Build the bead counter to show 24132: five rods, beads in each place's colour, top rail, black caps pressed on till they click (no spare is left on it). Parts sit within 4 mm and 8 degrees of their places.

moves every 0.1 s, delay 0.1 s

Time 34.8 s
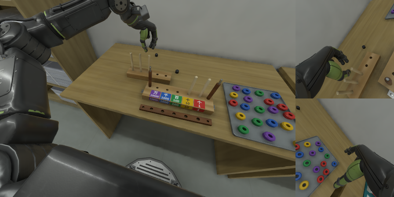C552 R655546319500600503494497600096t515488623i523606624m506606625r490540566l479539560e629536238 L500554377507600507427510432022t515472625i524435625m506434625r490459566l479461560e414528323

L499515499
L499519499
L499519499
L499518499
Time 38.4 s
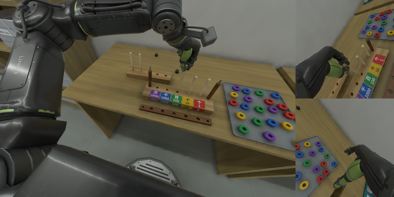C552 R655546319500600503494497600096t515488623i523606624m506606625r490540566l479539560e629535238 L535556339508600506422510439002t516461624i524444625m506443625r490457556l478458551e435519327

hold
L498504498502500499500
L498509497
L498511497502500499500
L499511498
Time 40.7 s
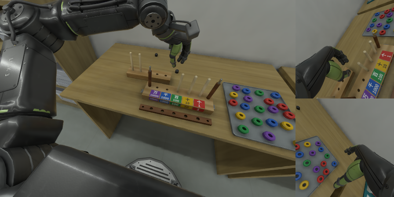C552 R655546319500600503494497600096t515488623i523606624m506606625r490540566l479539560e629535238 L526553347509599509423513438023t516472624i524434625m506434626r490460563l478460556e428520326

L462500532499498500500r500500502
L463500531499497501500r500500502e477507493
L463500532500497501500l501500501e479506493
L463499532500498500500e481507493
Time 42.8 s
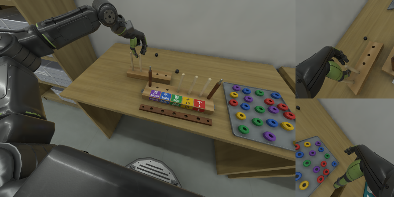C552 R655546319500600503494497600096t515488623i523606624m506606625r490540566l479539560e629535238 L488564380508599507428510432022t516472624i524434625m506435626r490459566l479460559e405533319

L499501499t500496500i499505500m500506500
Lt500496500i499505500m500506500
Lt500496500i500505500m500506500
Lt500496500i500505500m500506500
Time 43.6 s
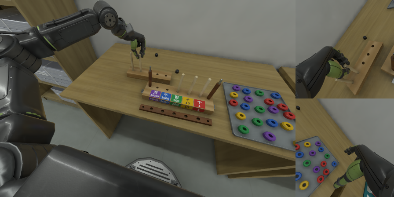C552 R655546319500600503494497600096t515488623i523606624m506606625r490540566l479539560e629535237 L488566380508599507428510432005t515466625i524445626m506447626r490459566l479460559e405534319

Lt502485495i498506497m500507497
L499497500i498507497r500500497
L499488500t501486495i498509497m499507497r500500497l501500498
L500478498l501499498
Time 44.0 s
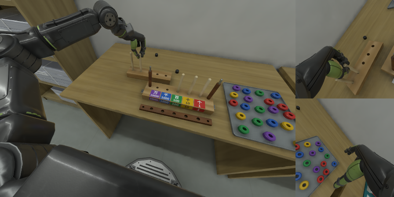C552 R655546319500600503494497600096t515488623i523606624m506606625r490540566l479539560e629535237 L488565380508599507428510432002t516464624i524444626m507448625r490460563l479460556e405534319

L505470493m499506497r500500497l500499498
L512467486500501500500
L521479476i498510496m500502499r500499497l500500498
L529495468500502500500t501490497i498509497m500501500
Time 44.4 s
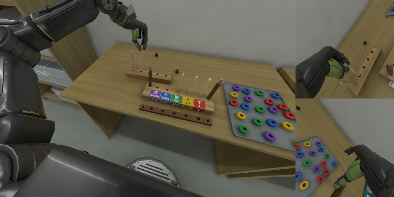C552 R655546319500600503494497600096t515488623i523606624m506606625r490540566l479539560e629535237 L492553376508599507427510432000t515462624i524444626m506451624r490460560l479459554e407530319

L532502464500503500500t501492498i498508497m500499501r500499497l500499498
L532503463500503500500l500499498e512491504
L532502463500503500500t501490497i497509496m500501499r500499498e516489505
L532502464500503500500t501492498i498508497e518491506
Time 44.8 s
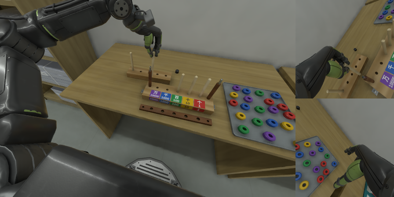C552 R655546319500600503494497600096t515488623i523606624m506606625r490540566l479539560e629535237 L506554361507600507424510435001t515462624i525444626m506450625r490459556l478458551e411526321

L531503465500503500500t501492497m501500500r499498499e521493507
L528503467e520493506
L522501474499502499500e517493504
L515500482
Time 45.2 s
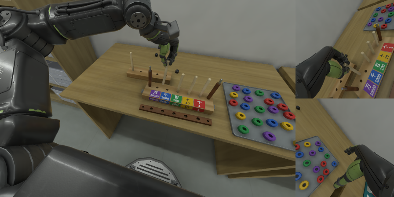C552 R655546319500600503494497600096t515488623i523606624m506606625r490540566l479539560e629535237 L519555346507600507422510438001t515462624i525444626m506450625r490457556l478458551e420523324

L507500491
L501499497
hold
Li497509497
L498500500
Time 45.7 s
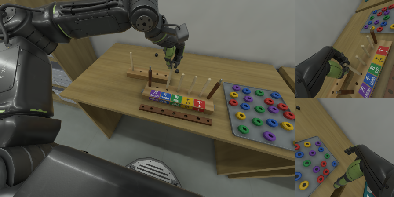C552 R655546319500600503494497600096t515488623i523606624m506606625r490540566l479539560e629535238 L522556343508600506422510439001t515462624i525444626m507450625r490457556l478458551e423521324

L497504500501500497500
L496508499501500495500t502491497i497510496
L496511499501500496500t502490497
L498511499
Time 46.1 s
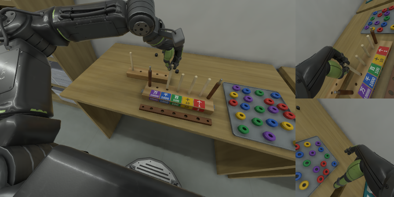C552 R655546319500600503494497600096t515488623i523606624m506606625r490540566l479539560e629535238 L522558343512599507422513439001t515462624i524444626m506450625r490457556l478458551e421523324

L499511499t501490497
L499511499
L499511499
L499510500
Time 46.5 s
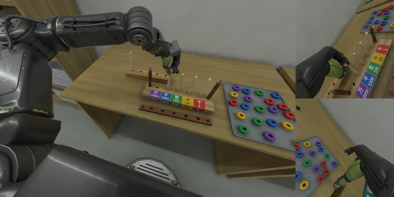C552 R655546319500600503494497600096t515488623i523606624m506606625r490540566l479539560e629535238 L522563343513599507422515439001t516462624i524444626m506450625r490457556l478458551e420526325

L498506500
hold
L499499499
hold
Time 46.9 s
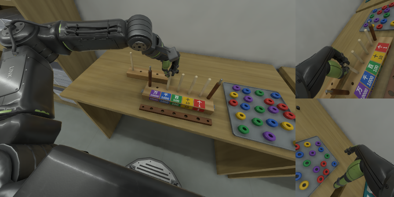C552 R655546319500600503494497600096t515488623i523606624m506606625r490540566l479539560e629535238 L522566343513599507422515439001t515462624i524444626m506450625r490457556l478458551e419528325

R497500499t500505501i500493501m500494500 Lt501492498i498508497m500499501
R490505501500501500500t500512501i500485501m500488500 L499498499t500497499i499503499m500499500
R480512502500502500500t500513501i501486501m500488500 Lt500501500i500499500
R469519503500502499500t500513500i501489500m500488500 Lt500503500i500497500m500497500
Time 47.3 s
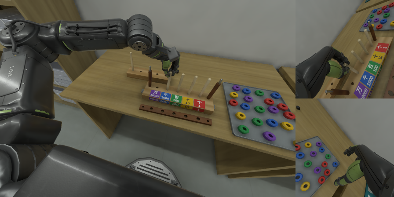C552 R652548320500600503495497600084t515497624i523594626m506597625r490540566l479539560e629536236 L522566343513599507422514439002t515463624i524443626m506450625r490457556l478458551e420528325

R462524503500503500500t500512500i500489500m500488500 L499497499t500505500i500496500m500495500
R458527504500504500500t500513500i500489500m500488500 L499488500t500511500i500490499m500486500r500502504l500502504
R457528504500504500500t500512500i500490500m500488500 L498478501t500507500i499493499m500487500l500501503
R456528505500504500500t500504500i500495500m500495500 L491472507t500503500i499497499r500502507l501502506
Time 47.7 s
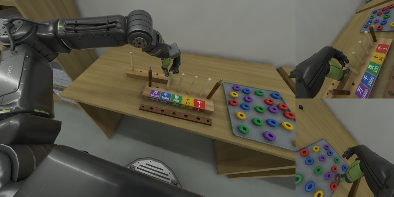C552 R636559322501600502500498600054t515512624i524580626m506582625r490540566l479539560e631541229 L522562343513599507422515439019t515471624i524435626m506440624r490458558l478460553e420527325

R457528505501505500500t500503500i500497500m500496500e501504495 L482470514500499500500m500497501r500500504l501501504e489488492
R456528505501505501500t500500499i500498500m500499500e500502499 L473480522500498501500i500501500m500500501r500500504l501501504
R457526504500505501500t500505499i500496499m500496499r500501498l500500499 L466493528500498501500
R458527504500504500500t500502500i500499500m500499500r500500499 L463500531500498501500r500500502l500500502
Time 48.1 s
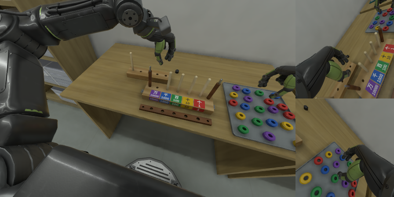C552 R618572324500600502508498600045t515517624i524575626m506577625r490540566l479539560e631543227 L513553351512599507423514438023t515472624i524434625m506434625r490459564l479461558e415523322

R461526504500503500500i500502500 L462500532500498501500
R469520503i500502500r500500501 L463500531500498502500r500501501
R478513502500501500500t500499500l500500501 L463500531500497502500r500501501
R489506500 L464500531500497501500
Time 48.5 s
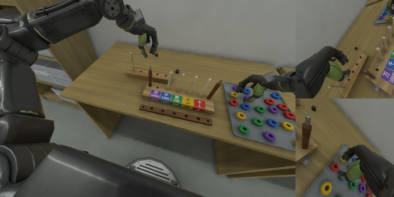C552 R603583326501600502512498599043t515518624i524575625m506576625r490540566l478539559e631546232 L497553365510599507425512435022t515472624i524434625m506435625r490460565l478461560e407528319

R496501499 L464500530500498501500e490502494
L465500529500498502500
L468499527
L475500521500499501500
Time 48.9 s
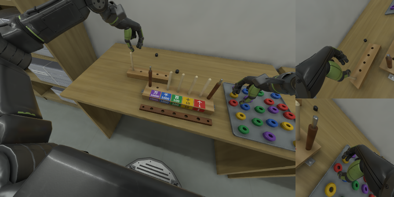C552 R601584326501600502512498599043t515517624i524575625m506576625r490540566l478539560e631547233 L482554378508599507427510433022t515472624i524434625m506435625r490460566l478461560e402530316

L482499514
L491499507
L497499501
hold
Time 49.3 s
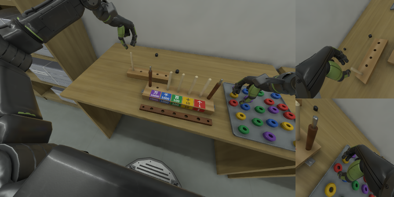C552 R601584326501600502512498599043t515517624i524575625m506576625r490540566l478539560e631546233 L476554384507600507427510432022t515472624i524434625m506435625r490460566l478461560e402532316

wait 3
R500499500 L500499499
L501499499
R500500499
hold
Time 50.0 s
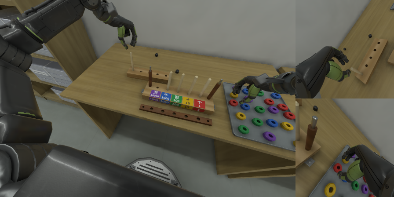C552 R601584326501600502512498599043t515517624i524575625m506576625r490540566l478539560e631546233 L476554384507600507427510432022t515472624i524434625m506435625r490460566l478461560e402532316

R500499499
hold
R501503499501503500500i500501500 L500503499
R502512497501507500500 L500511499
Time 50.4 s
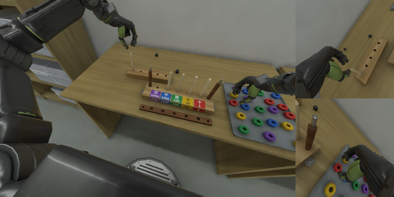C552 R602584326501600502513498599043t515517624i524575625m506576625r490540566l478539560e631547233 L476554384507600507427510432022t515472624i524434625m506435625r490460566l478461560e402532316

R502519497500507500500 L499517499
R501520498500504500500 L499519499
R499514497 L500518499
R498506493 L500516499
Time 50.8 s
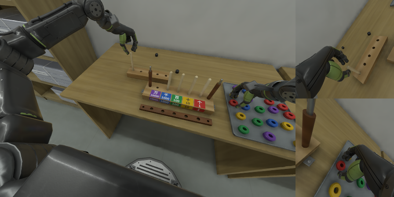C552 R602592326501600502521498598044t515518624i524576625m506576625r490540566l478539560e631549232 L476562384507600507427510432022t515472624i524434625m506435625r490460566l478461560e400534316

R499501492 L499511498t500496500i500504500m500505500
R499502493
R499504496 Lt500496500i500504500m500506500
R499506498 L500498500t500497500i500504500m500506500
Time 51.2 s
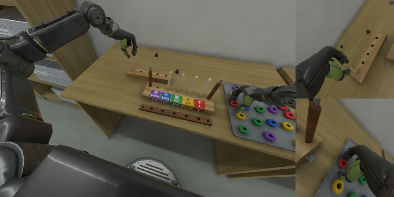C552 R602594323501600503521497598044t515518624i524576625m506576625r490540566l478539560e631549230 L476566383507600507427510432015t515468624i524438625m506439626r490460566l478461560e399537315

R500505499 Lt499497500i500504500m500506500
R500504499 Lt499497500i500505500m500506499
Lt500496500i500505500m500506499
Rt500500501 Lt500501500i500505500m500504500
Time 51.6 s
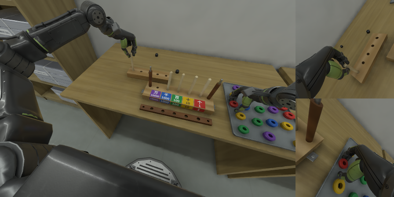C552 R602595323501600503521497598044t515517624i524576625m506576625r490540566l478539560e631550230 L476566384507599507427510432006t515465624i524443626m506446625r490460566l478461560e400537316

Lt500497499i499501499m500500499
Lt501491497i499503498m500501498r500500498l501500498
Lt502485495i499504498m499503498r500500497
R500503499t500505500i500495500m500495500 L501493499i499506498m499505498l501499497
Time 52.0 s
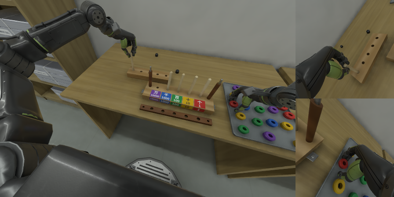C552 R602595323501600502521498598044t515518624i524576625m506576625r490540566l478539560e631550230 L476566384507599507427510432004t515464624i524443625m506448624r490460565l479461559e400537316

R500500499 L501483499i498508497r500500497
R500498499i500495500m500495500 L504473497t502492498m500502500r500500497l501500497e505486501
Rt500505500i500495500m500495500 L510466492t502494498i498508497m501499500r500500497l500500498
Rt500505500i500496500m500495500 L519471483r500500497l500500498
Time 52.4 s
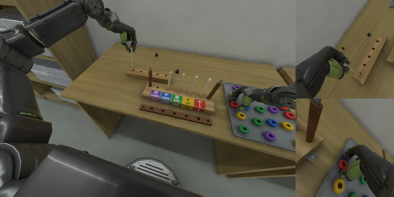C552 R602594323501600502521498598034t515522625i524571625m506570625r490540566l478539560e631549230 L477557383507599507427510432000t514462623i524443625m506451624r490460561l479460555e401533316

Rt500505500i500495500m500495500 L529486473500501500500m500499501r500499497l500500498
Rt500503499i500499500m500499499 L535497468500503500500m500499501l500499498
R500499499t501509498i499497499m500497498r500500498l501500498 L537501467500503500500
Rt501514496i499495498m500494497r500500497 L537501466500503500500t502492498r500499498l500499498e512492506
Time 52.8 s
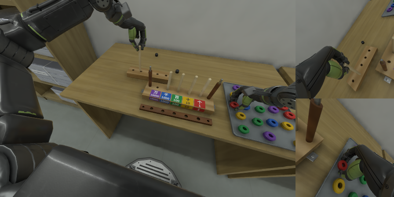C552 R602594323501600502521497598031t515523625i524568626m506568625r490540566l478539560e631550230 L490552371507600507425510434001t515462623i524443625m506451624r490459558l478460553e404529317

Rt501515496i499493498l501500497 L536501466500503499500e514490506
Rm500493498r500500497 L534502465500503499500i498508497r500499499l500499499
Rr500500497l501500498 L529504464r500498499
Rr500500497l500500498 L520504467500502500500i498509497
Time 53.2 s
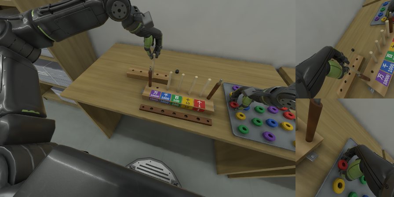C552 R602595323501600502521497598029t515525624i524569625m506568625r490540562l479539557e631550230 L506554356508599507423510437001t515462624i524443625m506450624r490458556l478459551e410526320

Rr500500497l500500498 L510503473t502490497m500501500
Rt501511498m500494498l500500498 L503502482i498510497
Rt500509498i499495499r500501497l500501498 Lt502489497i498511496
Rl500501498
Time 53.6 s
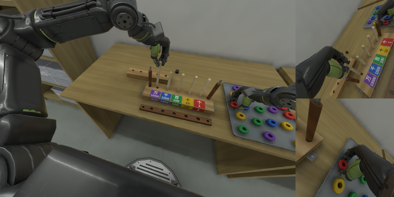C552 R602595323501600503521497598029t515524624i524568625m506568625r491540559l479540554e631550230 L510556347508599507422510438000t515462624i524443626m506451624r490457556l478458551e412525321

Rm500495499r499501498l500501498 L499499500
hold
L499502499499500499500
Rr500501499l500501499 L498506500498500497500
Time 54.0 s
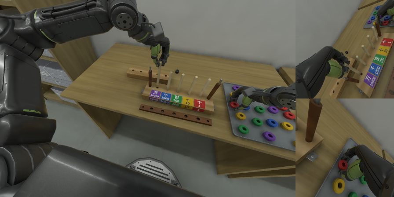C552 R602595323501600502521497598029t515524624i524568625m506568625r490541557l478541552e631550230 L510556347508599506422510438000t514462624i524443626m506451624r490457556l478458551e412525321

L497510501498500496500
L497511501
L498512499
L499512499e498501499
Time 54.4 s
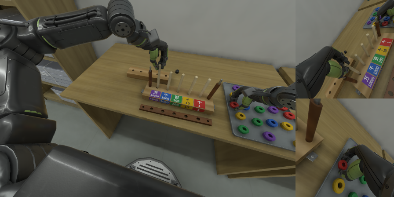C552 R602595323501600502521497598029t515524624i524568625m506568625r490542556l478542551e631550230 L510560347512599504423512438000t514462624i524443626m506451624r490457556l478458551e410528321

L499511499e498501499
L499510499
L499508499t503489496i497512496
hold
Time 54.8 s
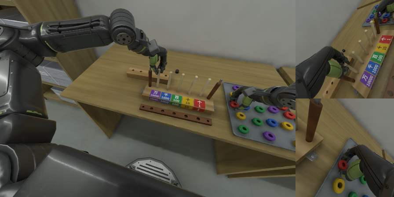C552 R602595323501600503521497598029t515524624i524568625m506568625r490542556l478542551e631550230 L510566347511599504423512438000t514462624i524443626m506451624r490457556l478458551e410529321

L499500499
Lt503491497i497511496m500499501
Lt503492498i497510496m500498501
hold
R499497499 Lt503494498i498507497m500499500
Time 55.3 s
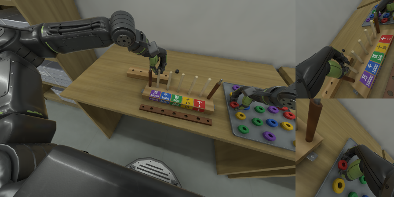C552 R602595323501600503521497598029t515524624i524568625m506568625r490542556l478542551e631550230 L510566347512599504423512438000t514462624i524443626m506450625r490457556l478458551e409530321

R499487499 L499499500t501498499i500503499
R499474500 Lt500501500i500499500
R497461501500497500500 Lt500503500i500497500m500497500
R495452501500493500500e499485505 L499497499t500505500i500495500m500494501e499500500
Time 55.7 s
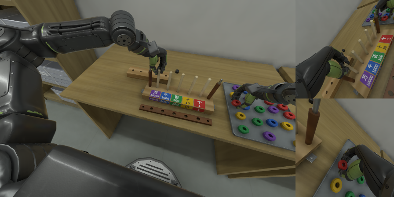C552 R602589323501600503521497598029t515524624i524568625m506568625r490542556l478542551e631548230 L510566347511599504423512438002t514463624i524442626m506450624r490457556l478458551e409530321

R491450501500488500500e499483507 L499488499t500510500i500492499m500486500r500502504l501502502e500495499
R487451502500485500500 L498477500t501506500i500496499m500489500l500501503
R483456503499483500500 L490469505500499500500t501509501i500492500m500486501r500502507l501502505
R478461504499482500500 L480468511500497501500t501506500i500495500r500500504l500500504
